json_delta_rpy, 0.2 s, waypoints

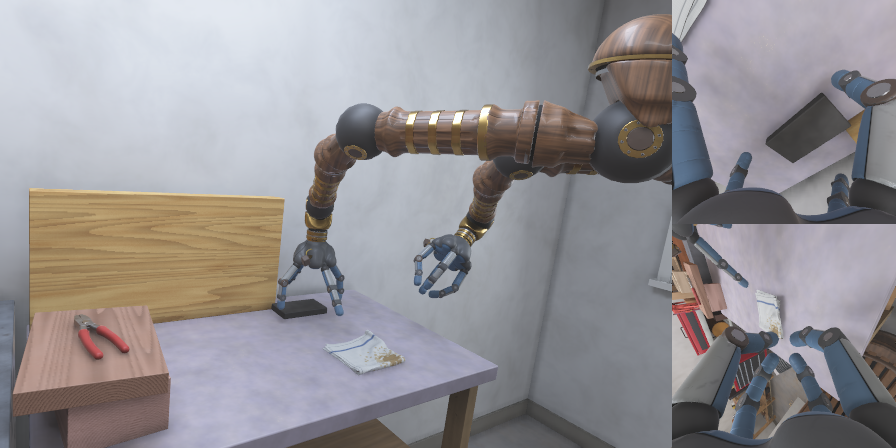R 608 71 1034, -5 73 -68, -70 -51 -49, 30, tips 0 -25 179, 25 0 179, 0 25 179, -25 0 179. L 822 312 944, -1 -1 -100, 1 100 -1, 171, tips 0 96 179, 146 0 157, 0 -95 178, -143 0 160. Camera -236 1004 1385, 80 -57 -16, -56 -82 11

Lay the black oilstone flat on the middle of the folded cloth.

{"right": {"position": {"x": 0.2, "y": 0.2, "z": -0.1}, "rotation": {"roll": 0.0, "pitch": 0.1, "yaw": 0.0}, "thumb": {"thumb_x": 0.0, "thumb_y": -0.1, "thumb_z": 0.0}, "index": {"index_x": 0.1, "index_y": 0.0, "index_z": 0.0}, "middle": {"middle_x": 0.0, "middle_y": -0.3, "middle_z": 0.0}, "ring": {"ring_x": -0.1, "ring_y": 0.0, "ring_z": 0.0}}, "left": {"position": {"x": 31.8, "y": 0.8, "z": -3.6}, "rotation": {"roll": 0.4, "pitch": -0.5, "yaw": 0.0}, "thumb": {"thumb_x": 0.0, "thumb_y": 0.0, "thumb_z": -0.3}, "index": {"index_x": -0.1, "index_y": 0.0, "index_z": 0.1}, "middle": {"middle_x": 0.0, "middle_y": -0.4, "middle_z": -0.1}, "ring": {"ring_x": -3.3, "ring_y": 0.0, "ring_z": -3.3}}}
